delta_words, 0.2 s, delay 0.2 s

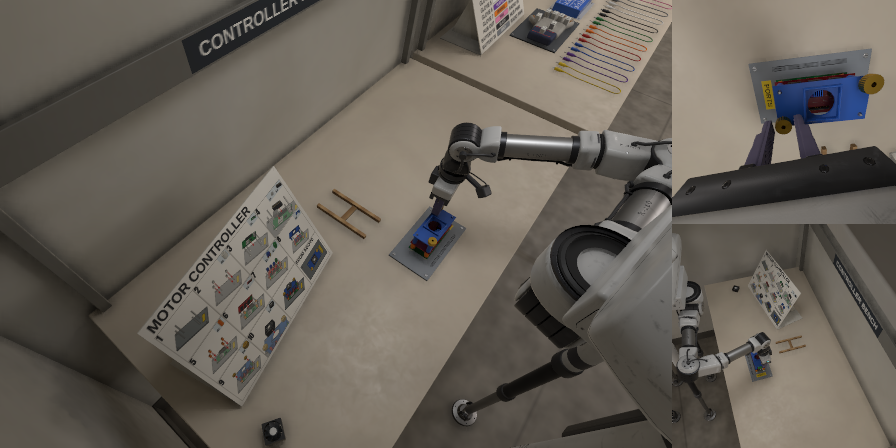R 289 803 610, 0 100 0, -53 0 -85, 29. Base. Camera 900, 2 83 56, 100 -2 0

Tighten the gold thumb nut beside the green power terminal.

R right 0 tipaway 0 close 29 B500500500
